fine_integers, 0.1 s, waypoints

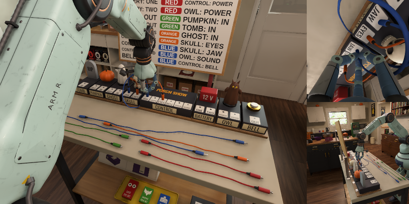R 589 50 87, 18 2 -98, 98 10 18, 2, tips 0 -6 145, 7 5 146, -8 8 147. Base. Camera -41 -224 491, 77 30 -56, 36 -93 0
58938,5044,8719,20189,22326,2058,165,0,-639,14525,723,526,14603,-822,753,14685,0,0,0

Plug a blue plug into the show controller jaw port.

58803,4986,7838,20160,22283,2035,0,0,-13,14230,-340,-164,13977,380,-206,14014,-41,-37,0
